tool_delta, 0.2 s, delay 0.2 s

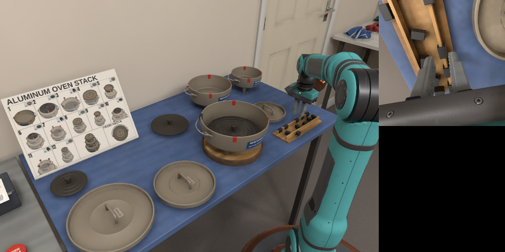R 473 699 1113, 0 100 0, -62 0 79, 21. Camera 762, -1 57 82, 100 1 0

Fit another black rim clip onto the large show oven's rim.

R500501514500500499500
